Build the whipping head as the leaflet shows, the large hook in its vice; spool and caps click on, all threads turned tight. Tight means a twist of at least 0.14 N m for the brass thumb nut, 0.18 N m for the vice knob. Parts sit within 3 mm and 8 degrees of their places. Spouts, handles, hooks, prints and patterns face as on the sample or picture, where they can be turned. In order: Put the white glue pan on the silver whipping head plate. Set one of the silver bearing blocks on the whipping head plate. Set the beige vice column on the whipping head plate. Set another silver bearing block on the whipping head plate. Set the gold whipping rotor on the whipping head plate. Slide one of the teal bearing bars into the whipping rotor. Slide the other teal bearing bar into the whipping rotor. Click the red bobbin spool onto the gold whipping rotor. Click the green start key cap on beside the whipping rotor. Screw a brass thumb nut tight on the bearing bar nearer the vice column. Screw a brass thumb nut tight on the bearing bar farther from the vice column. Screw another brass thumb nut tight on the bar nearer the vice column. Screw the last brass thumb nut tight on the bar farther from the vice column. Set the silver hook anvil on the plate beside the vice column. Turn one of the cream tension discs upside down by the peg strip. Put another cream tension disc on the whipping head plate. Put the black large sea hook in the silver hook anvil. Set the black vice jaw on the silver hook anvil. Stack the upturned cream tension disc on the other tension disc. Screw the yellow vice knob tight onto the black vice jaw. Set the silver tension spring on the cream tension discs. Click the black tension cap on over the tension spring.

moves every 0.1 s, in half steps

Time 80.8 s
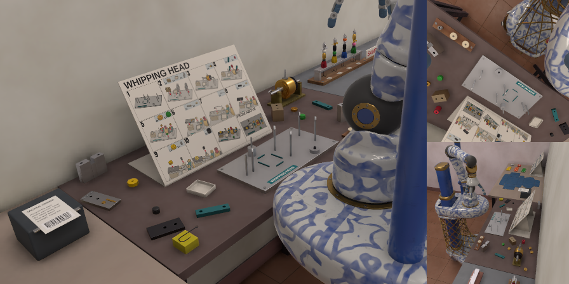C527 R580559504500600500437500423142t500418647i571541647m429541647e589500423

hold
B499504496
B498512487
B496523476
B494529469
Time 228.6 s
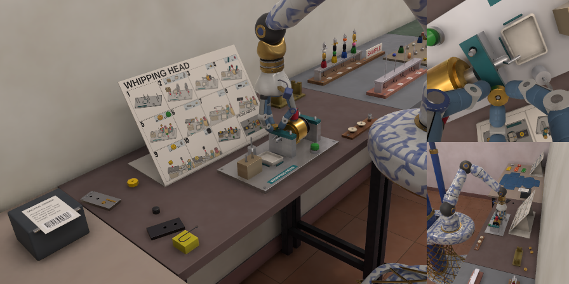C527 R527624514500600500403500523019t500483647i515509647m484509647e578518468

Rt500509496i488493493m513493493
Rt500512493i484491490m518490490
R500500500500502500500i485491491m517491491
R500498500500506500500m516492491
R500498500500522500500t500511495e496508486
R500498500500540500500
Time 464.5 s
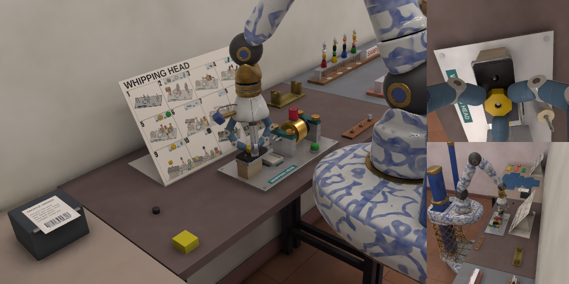C527 R510629488500600500491500600029t500478632i521508632m482513632e562504475

Ri503505500m495501500
Rt500497500m497500500
hold
Ri500501500
R500502500m499500500
R499504502
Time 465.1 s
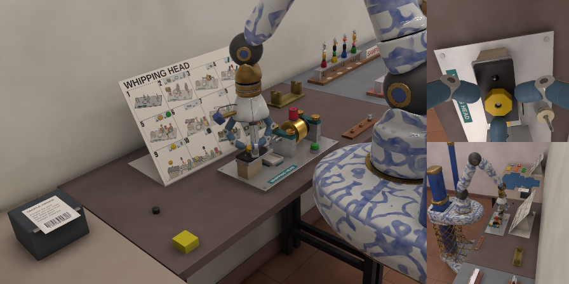C527 R510629488500600500491500600038t500473632i523513633m477514632e562504475

hold
hold
hold
R500480500t500505500i496498500m504497500
R504460501500502500500
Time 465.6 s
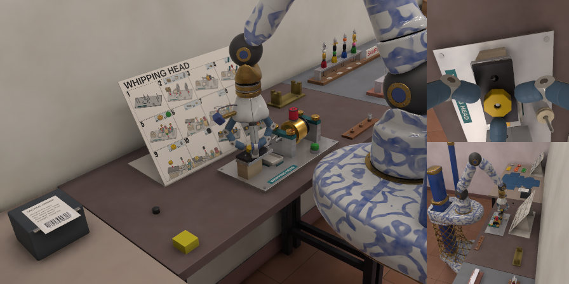C527 R510628488500600500491500600036t500474632i523513633m477513633e562504474

R523440506500508500500i496498500m504497500
R543434516500512500500t500503501i496498500m504498500
R570444526500514500500
R590464533499514498500t500500499i498499499m502499499
R601482539499516498500t500504497i493496496m507496496
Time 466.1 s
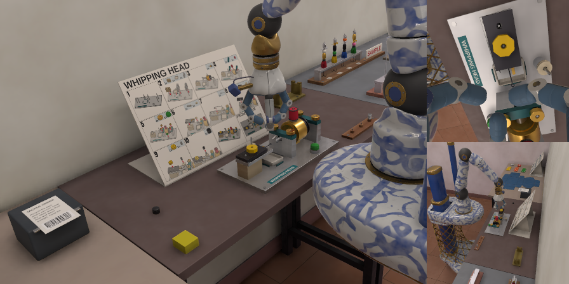C527 R523614493499600500500500600025t500479633i517510632m483510632e576497461

R605494542501516498500t500501499i498499499m502499499
R604498544501516498500t500504498i495497497m505497497
R604500544501516498500t500499502i503502502m497502502
R603500547501516498500
R602500551501514498500
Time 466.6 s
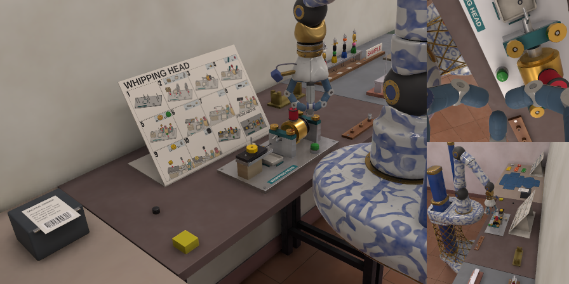C527 R550613504499600500515500599020t500481632i515509631m485509631e583496453

R598500556499514498500i502501501
R597502562499516498500
R591502569501516498500
R587500576501516498500
R584500579501516496500
